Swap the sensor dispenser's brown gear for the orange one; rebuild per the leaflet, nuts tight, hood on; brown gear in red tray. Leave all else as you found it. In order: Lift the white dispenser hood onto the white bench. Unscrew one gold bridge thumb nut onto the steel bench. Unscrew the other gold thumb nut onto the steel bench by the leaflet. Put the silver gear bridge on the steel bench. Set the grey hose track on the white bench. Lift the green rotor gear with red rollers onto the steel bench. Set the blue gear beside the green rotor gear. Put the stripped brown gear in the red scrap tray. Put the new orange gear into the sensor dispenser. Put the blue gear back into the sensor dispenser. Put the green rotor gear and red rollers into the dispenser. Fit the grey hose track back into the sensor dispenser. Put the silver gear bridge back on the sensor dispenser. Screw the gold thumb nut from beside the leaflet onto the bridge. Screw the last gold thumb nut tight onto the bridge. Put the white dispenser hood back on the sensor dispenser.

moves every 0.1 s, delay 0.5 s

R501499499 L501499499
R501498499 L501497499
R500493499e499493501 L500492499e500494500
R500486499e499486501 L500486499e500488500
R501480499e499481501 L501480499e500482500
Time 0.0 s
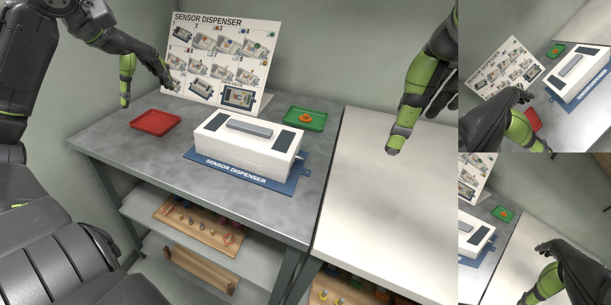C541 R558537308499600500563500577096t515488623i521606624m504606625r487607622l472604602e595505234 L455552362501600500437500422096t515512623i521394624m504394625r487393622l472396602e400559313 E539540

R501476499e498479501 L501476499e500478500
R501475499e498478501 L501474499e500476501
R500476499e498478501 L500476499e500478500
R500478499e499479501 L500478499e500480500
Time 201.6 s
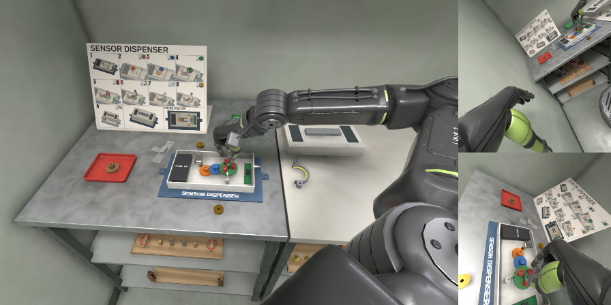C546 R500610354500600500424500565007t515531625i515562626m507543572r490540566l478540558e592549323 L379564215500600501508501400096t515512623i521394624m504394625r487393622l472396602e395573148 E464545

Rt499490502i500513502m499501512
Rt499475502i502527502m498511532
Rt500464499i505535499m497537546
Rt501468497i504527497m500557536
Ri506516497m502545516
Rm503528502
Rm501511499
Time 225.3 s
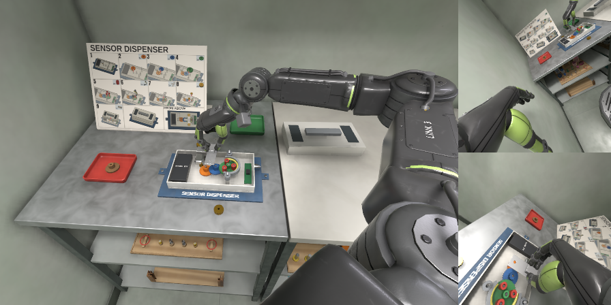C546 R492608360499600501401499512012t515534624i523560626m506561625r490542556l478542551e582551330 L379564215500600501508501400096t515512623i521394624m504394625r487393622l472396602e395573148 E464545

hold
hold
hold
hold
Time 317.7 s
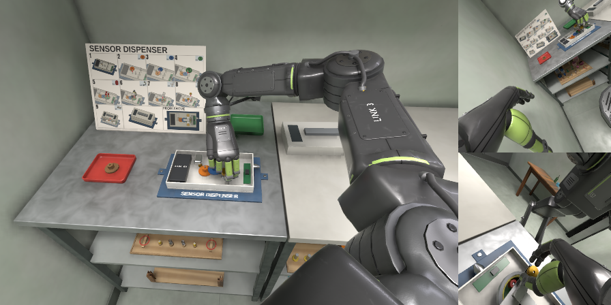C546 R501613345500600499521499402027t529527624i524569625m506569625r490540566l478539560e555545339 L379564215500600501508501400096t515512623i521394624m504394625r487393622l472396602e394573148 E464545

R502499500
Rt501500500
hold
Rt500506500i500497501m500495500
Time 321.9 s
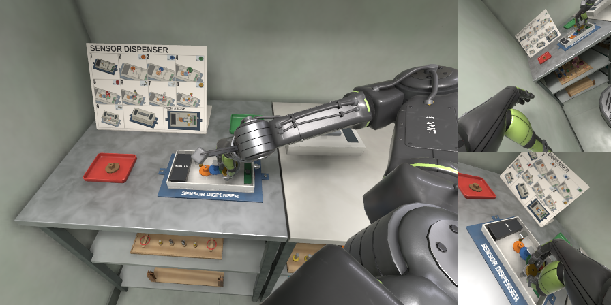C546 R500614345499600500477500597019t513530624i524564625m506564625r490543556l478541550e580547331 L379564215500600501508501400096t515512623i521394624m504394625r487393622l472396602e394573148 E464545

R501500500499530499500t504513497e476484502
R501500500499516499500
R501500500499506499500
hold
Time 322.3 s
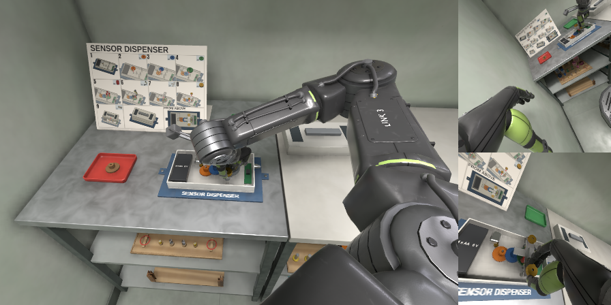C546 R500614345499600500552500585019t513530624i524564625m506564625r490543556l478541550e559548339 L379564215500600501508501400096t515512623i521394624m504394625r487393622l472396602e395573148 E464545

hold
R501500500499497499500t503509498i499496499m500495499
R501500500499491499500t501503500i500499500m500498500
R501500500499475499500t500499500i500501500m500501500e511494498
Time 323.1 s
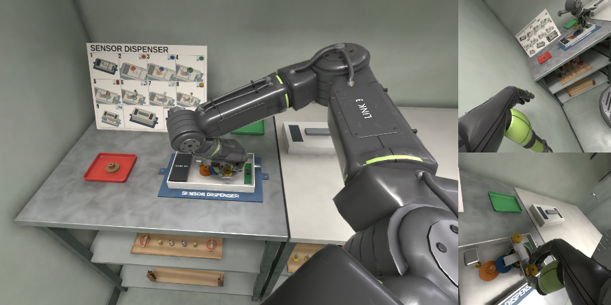C546 R500614345499600501585500553019t514531624i524564625m506565625r490543556l478541550e549543340 L379564215500600501508501400096t515512623i521394624m504394625r487393622l472396602e395573148 E464545

R502499500501450500500
R501500500500449500500
R501500501500450500500
R502499502501454501500
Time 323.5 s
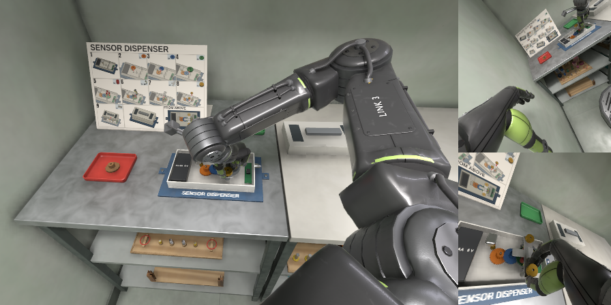C546 R500613345500600500544500590025t514527625i524567625m506568626r490543556l478541550e559540338 L379564215500600501508501400096t515512623i521394624m504394625r487393622l472396602e395573148 E464545

R502499502500459501500
R501499501500462500500t501498500r500499502l500499501
R500500501500465500500r500499504l500498505
R500500502500467501500r500497505l500499504
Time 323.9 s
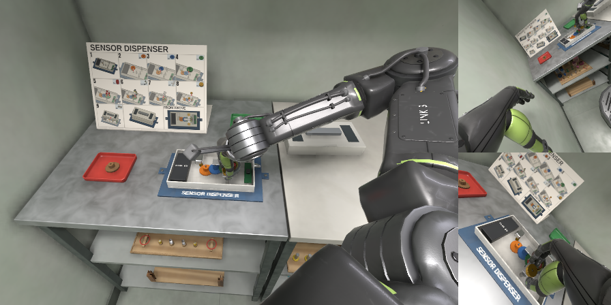C545 R500613345501600499470501595027t514526625i524568625m506568625r490543556l478541550e580542330 L379563215500600501508501400096t515512623i521394624m504394625r487393622l472396602e394573148 E464545

R501499502500468501500r500499506l501499506
R501499502501467500500
R500500501501466500500r500501503l501500504
R499500500500464500500r500500502l500500502
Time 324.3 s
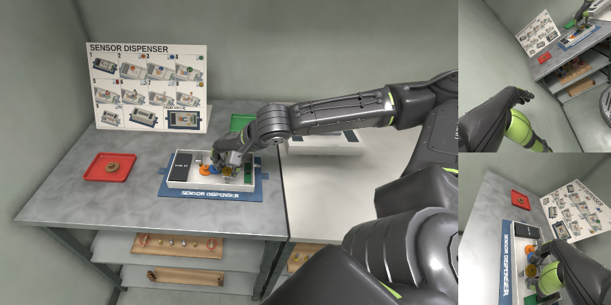C546 R500613345501600500418501557028t514525625i524568625m506569626r490542556l478541551e593546322 L379563215500600501508501400096t515512623i521394624m504394625r487393622l472396602e394573148 E464545

R500500500500460500500r500500502
R500499500501456500500
R499500500501453500500
R499500500500451500500
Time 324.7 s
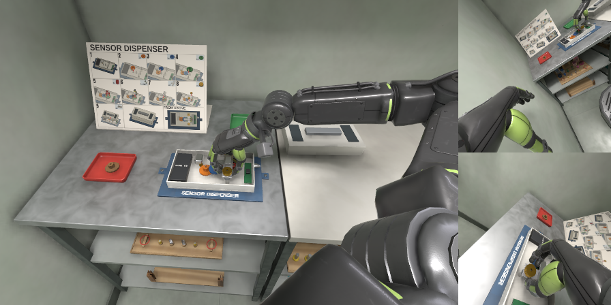C546 R500613345501600500401501511030t515524625i524568625m506569626r490540563l479539557e593545322 L379563215500600501508501400096t515512623i521394624m504394625r487393622l472396602e394573148 E464545

R500500500500449499500
R500500499501448499500e456497517
R500500500501449500500t499500500
R499500501501449500500t495501499
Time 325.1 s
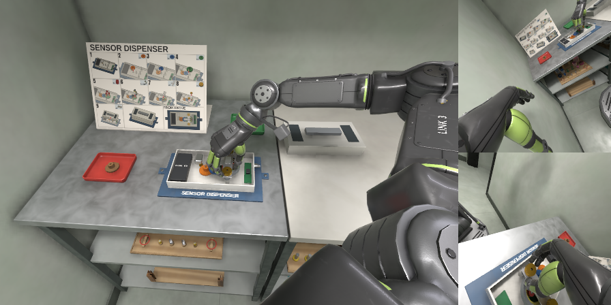C546 R501613345500600500411500454030t515524625i524568625m506569626r490540566l479539559e584545328 L379563215500600501508501400096t515512623i521394624m504394625r487393622l472396602e394573148 E464545

R497500500501448500500t490500499e460496508
R495500500502448500500
R494500500502447500500t481498500
R494501499501449500500t483494501e474496502
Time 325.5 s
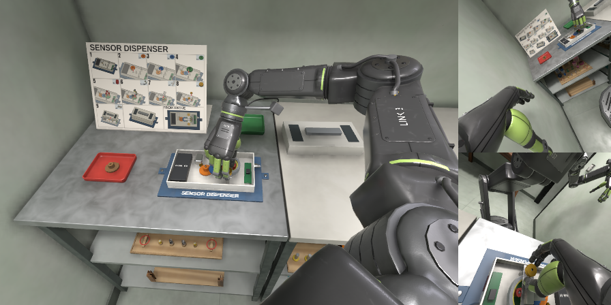C546 R501613345500600500468500405030t519524625i524569625m506569626r490540566l479539559e567545336 L379563215500600501508501400096t515512623i521394624m504394625r487393622l472396602e394573148 E464545

R499500500501459499500t498498501e485492500
R502499501501471500500t504499501
R503499500501484500500
hold
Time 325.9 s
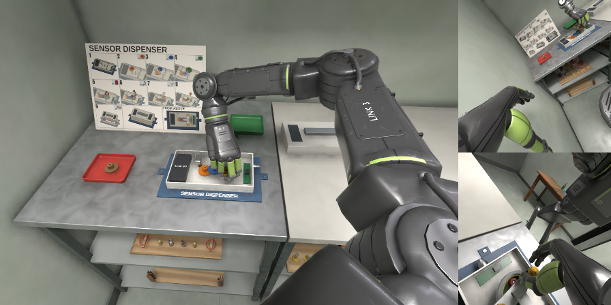C546 R501613345500600499541500409024t525530623i524569625m506569626r490540566l479539559e551545340 L379563215500600501508501400096t515512623i521394624m504394625r487393622l472396602e394573148 E464545

Rt501501500
hold
Rt501507500i500495500m500494500
hold
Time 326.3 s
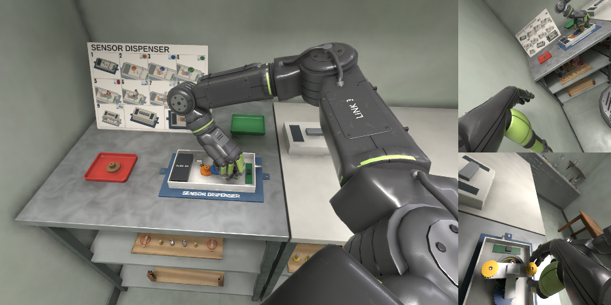C546 R501614345500600500584500446030t511524624i524569625m506569626r490540566l479539559e545543340 L379564215500600501508501400096t515512623i521394624m504394625r487393622l472396602e395573148 E464545

R501500500t500506500i500495500m500494500
R501500500t500501499i499499499m500498499
Rt500506498i499497499m500497498r500500499
Rt501510497i499496499m500495498r500500497l500500498
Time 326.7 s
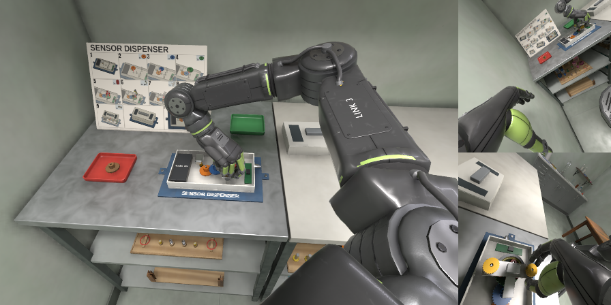C546 R500613345500600500589500454030t515524625i524569625m506569626r490540566l479539559e544542340 L379564215500600501508501400096t515512623i521394624m504394625r487393622l472396602e395573148 E464545

R501500500500504500500t501513497i499494499m500493498l501500497
R501499500499522500500t501512497r500500497
R501499500499541501500r500500497l501501497e512504500
R501500500499550501500m499493497
R501499500500552500500r500500497l500500498
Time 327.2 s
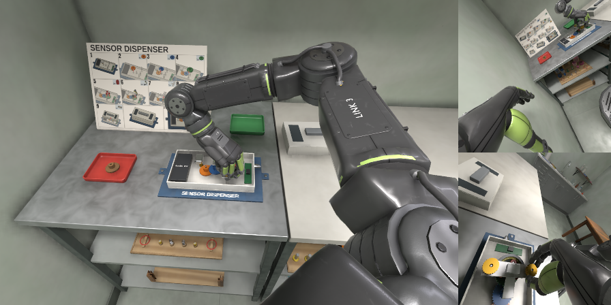C546 R500613345500600500589500454021t515529624i524565625m506565626r490540566l479539559e544542340 L379564215500600501508501400096t515512623i521394624m504394625r487393622l472396602e395573148 E464545

R501499500500551500500i499494498l500500498e530503496
R501499500499551501500m500494498r500500497l500500498
R501499500499551501500
R501499500500551501500r499501498l500501498e543501487
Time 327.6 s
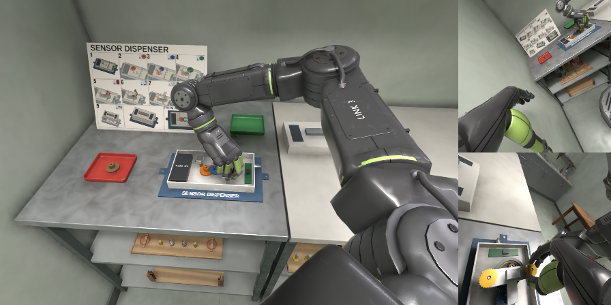C546 R501614345500600500570500428019t515531624i524565626m507565626r490540562l479539556e547544340 L379564215500600501508501400096t515512623i521394624m504394625r487393622l472396602e395573148 E464545

R500498500500551501500
R500498500500551501500
R500498501500552501500r500501499l500501499e540498479
R500498501499551501500
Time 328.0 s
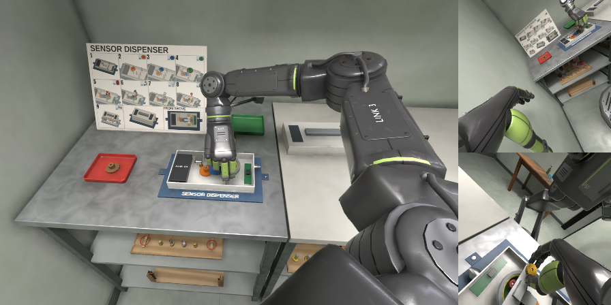C546 R500614345500600500499500400019t515530624i524565625m506564625r491540559l479540553e559546339 L379564215500600501508501400096t515512623i521394624m504394625r487393622l472396602e395573148 E464545

R500498500499545502500
R500499500500539501500
R500499500500537501500t500508498i499496499m500496498r500501500
R499498500499535501500
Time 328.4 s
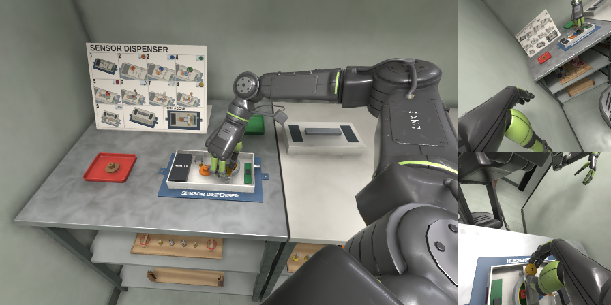C546 R500614345501600500437501423019t515530624i524565625m506564626r490541557l479541552e578547332 L379564215500600501508501400096t515512623i521394624m504394625r487393622l472396602e395573148 E464545

R499498500499533501500
R499499500499534500500
R500500499499535500500t502511497
R499500499500536500500t503512497i500496499
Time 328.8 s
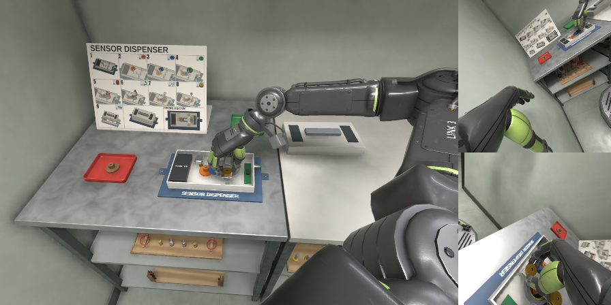C546 R501614345501600500401501489019t515530624i524565625m506564626r490542556l478542551e590547324 L379564215500600501508501400096t515512623i521394624m504394625r487393622l472396602e394573148 E464545

R499500500500538499500t503513497m499495499
R499500500499542499500
R499500500499546500500i499496499
R499501500499550499500t504512497m500495498
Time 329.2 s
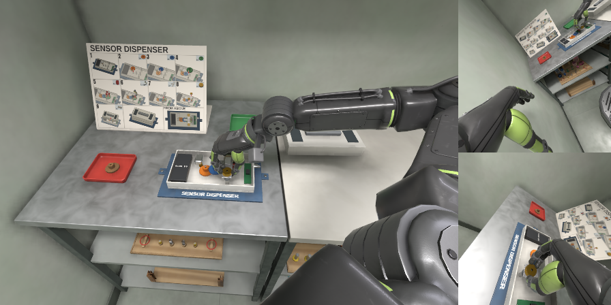C546 R500614345500600500409500541020t514529625i524564625m507564625r490543556l478542551e594548321 L379564215500600501508501400096t515512623i521394624m504394625r487393622l472396602e394573148 E464545

R499501501499552499500
R500501501499553499500
R500501500499552498500e446504518
R500501500499552498500e451501514
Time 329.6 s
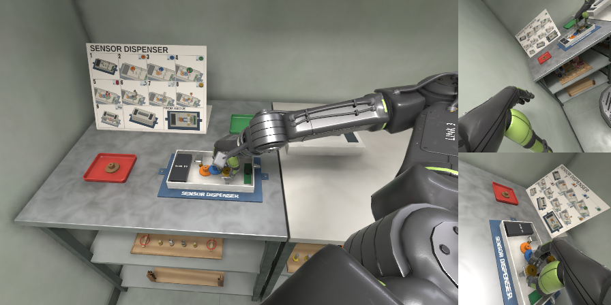C546 R500614345500600500439500579019t513530624i524564625m506564625r490543556l478542551e588548325 L379564215500600501508501400096t515512623i521394624m504394625r487393622l472396602e394573148 E464545

R500501500499550498500t505512496e456490509 Le501499500
R500501500499540499500e467483505
R501500500499528499500e478485502
R501500500499515499500
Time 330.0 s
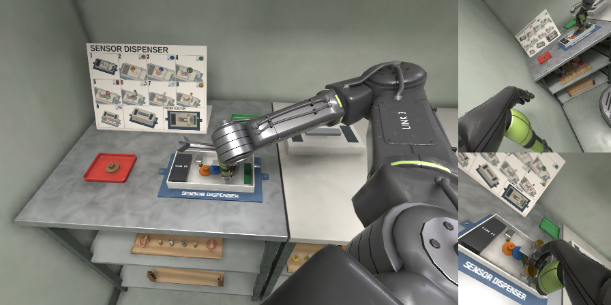C545 R500614345498600500518500598019t513530625i524564625m506564625r490543556l478542551e569548336 L379564215500600501508501400096t515512623i521394624m504394625r487393622l472396602e395573148 E464545

hold
hold
hold
R501501500499497499500t502508498i499496499m500496499
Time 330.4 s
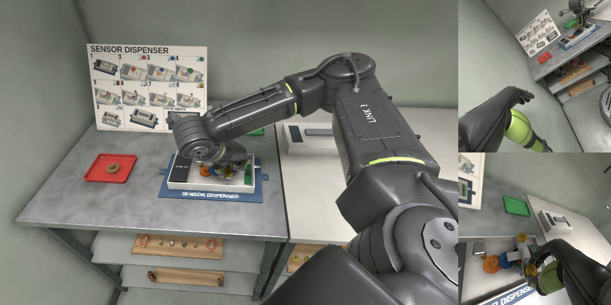C546 R500614345499600501574500568018t514530624i524564625m506564625r490543556l478542551e552545340 L379564215500600501508501400096t515512623i521394624m504394625r487393622l472396602e395574148 E464545

R501501500499491499500t501502500i500499500m500499500
R501500501499475500500t500499500i500501500m500501500e513493498
R501500501500458500500t500497500i500503500m500504500
R501500500501450500500t500497500i500504500m500504500
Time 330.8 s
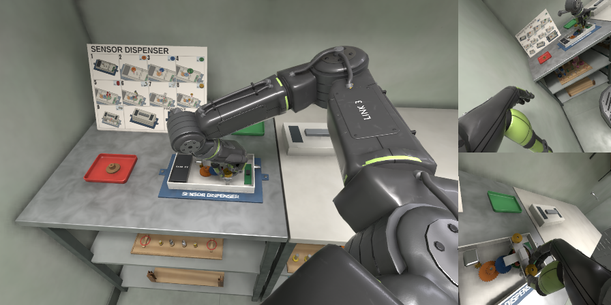C546 R500615345499600501585500553019t515531624i524564625m506564625r490543556l478542551e549544340 L379565215500600501508501400096t515512623i521394624m504394625r487393622l472396602e395574148 E464545

R502500500500449500500i500503500e542496489
R502499500500449500500
R502499500501450500500i500502500
R501499500501449500500
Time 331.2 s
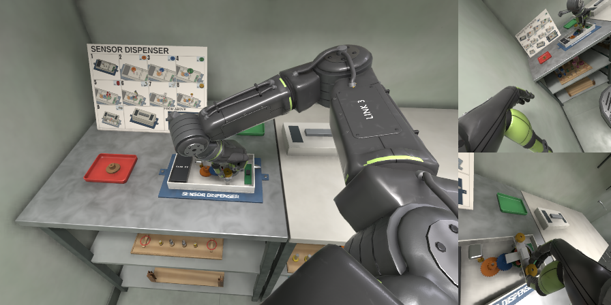C546 R500615345500600500579500562020t515530624i524565625m506564625r490543556l478542551e552543340 L379565215500600501508501400096t515512623i521394624m504394625r487393622l472396602e395574148 E464545

R501499501501449500500
R501500501500454501500m500502500
R501500501500459501500m500502500
R501499501500462500500t500499500m500501500r500499502l500499501
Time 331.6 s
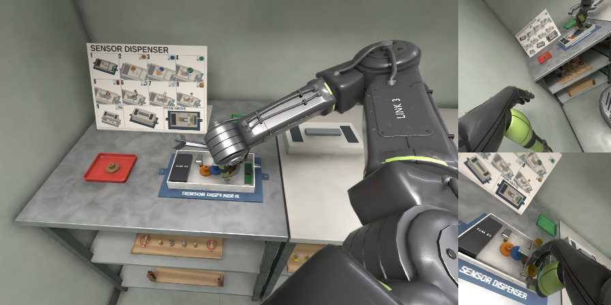C546 R500614345500600499517501599026t515527624i524567625m505568625r490543556l478542551e569541335 L379564215500600501508501400096t515512623i521394624m504394625r487393622l472396602e395573148 E464545

R501499502500465500500l500499504
R501499502500467501500t500499500r500498506l500499503
R501500502500468501500t500499500m501500500r500499504l501499505
R500499502501468500500l500500503
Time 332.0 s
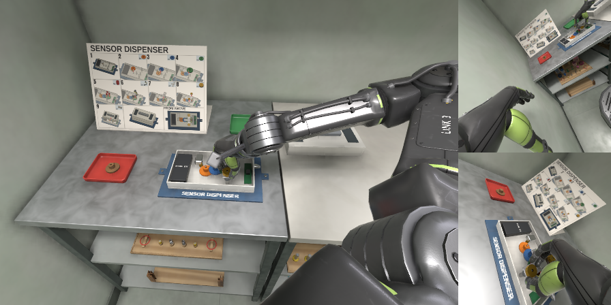C546 R500614345501600500438501579027t515526624i524569625m506568625r490543556l478542551e589545325 L379564215500600501508501400096t515512623i521394624m504394625r487393622l472396602e395573148 E464545

R500499501501467500500r500500502l500500503
R500500500500465500500r500500502
R499500501500461500500r500500502
R499500500501457500500r500500502l501500501
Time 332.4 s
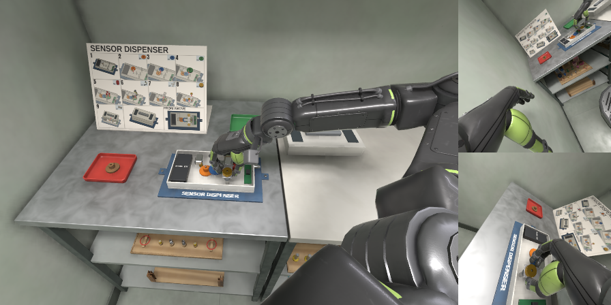C546 R500614345501600500406501535029t515526624i524569625m506569625r490541559l478541554e594546321 L379564215500600501508501400096t515512623i521394624m504394625r487393622l472396602e395573148 E464545

R499500500501453500500r500500502
R500500500500450499500r500500502e459497522
R500500499500449499500l500499501
R500499499501449500500
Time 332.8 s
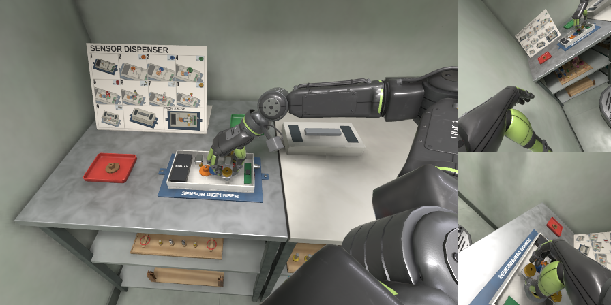C546 R501614345500600500400500493029t515525624i524569625m507569625r490541563l478540557e590545324 L379564215500600501508501400096t515512623i521394624m504394625r487393622l472396602e395573148 E464545

R500500499501449500500e456496514
R499500500501448499500
R497500501502448499500t491500499
R495500501501448500500t488499500e464496505
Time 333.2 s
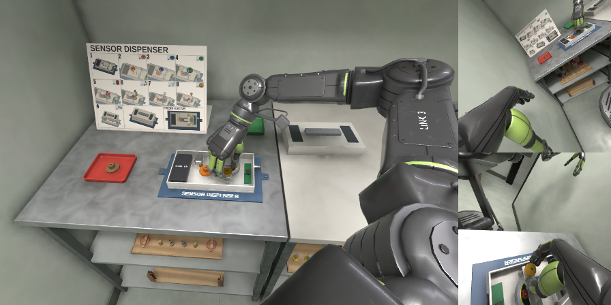C546 R500614345500600500433500426029t515525624i524569625m507569625r490540565l479540559e576545333 L379564215500600501508501400096t515512623i521394624m504394625r487393622l472396602e395573148 E464545

R494500500501448501500t486497501e469493503
R493500499501448501500t481493502e473495502
R499500500501458499500t494497500e484494500
R501499500501470499500t499500500
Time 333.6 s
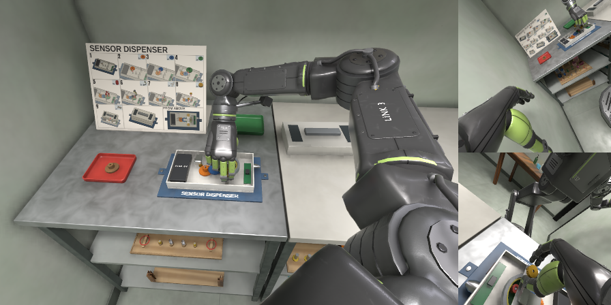C546 R501614345500600499503499400029t525525624i524569625m507569625r490540566l479539559e558544339 L379564215500600501508501400096t515512623i521394624m504394625r487393622l472396602e394573148 E464545

R502499500501483500500t502501500
hold
R502500501500499500500t502500500
hold
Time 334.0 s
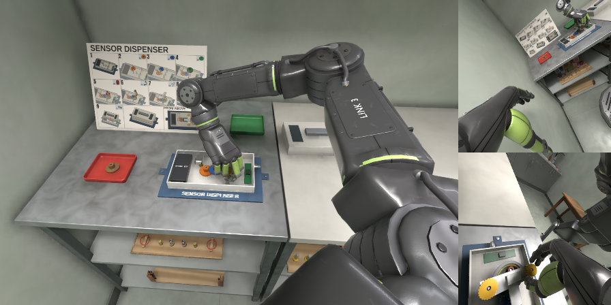C546 R500614345499600499572500430030t514525624i524569625m507569625r490540566l479539559e546542340 L379564215500600501508501400096t515512623i521394624m504394625r487393622l472396602e395573148 E464545

hold
R501499499t500505500i500496500m500496500
hold
Ri500496500m500496500
